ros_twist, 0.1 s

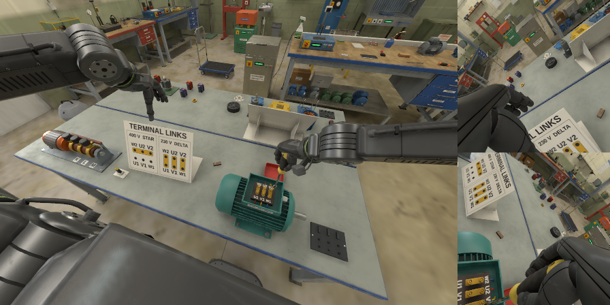R 448 -41 411, 1 -4 -100, 72 69 -2, 21, tips 12 21 104, 17 53 105, 3 56 105, -11 50 102, -23 52 92. L 444 370 527, 0 0 -100, -98 -21 0, 81, tips 13 10 103, 18 -89 104, 3 -90 105, -11 -90 102, -24 -88 86. Base. Camera 126 27 803, 61 21 -77, 33 -94 0

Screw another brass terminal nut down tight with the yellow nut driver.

right_twist: {linear: {x: 0.001, y: -0.003, z: 0.005}, angular: {x: 0.02, y: 0.03, z: 1.35}}
right_gripper: {position: 0.006}
right_thumb: {thumb_x: 0.000, thumb_y: 0.000, thumb_z: 0.000}
right_index: {index_x: 0.000, index_y: 0.000, index_z: 0.000}
right_middle: {middle_x: 0.000, middle_y: 0.000, middle_z: 0.000}
right_ring: {ring_x: 0.000, ring_y: 0.000, ring_z: 0.000}
right_little: {little_x: 0.000, little_y: 0.000, little_z: 0.000}
left_twist: {linear: {x: 0.000, y: 0.000, z: 0.000}, angular: {x: 0.00, y: 0.00, z: 0.00}}
left_gripper: {position: 0.081}
left_thumb: {thumb_x: 0.000, thumb_y: 0.000, thumb_z: 0.000}
left_index: {index_x: 0.000, index_y: 0.000, index_z: 0.000}
left_middle: {middle_x: 0.000, middle_y: 0.000, middle_z: 0.000}
left_ring: {ring_x: 0.000, ring_y: 0.000, ring_z: 0.000}
left_little: {little_x: 0.000, little_y: 0.000, little_z: 0.000}
cmd_vel: {linear: {x: 0.000, y: 0.000}, angular: {z: 0.00}}
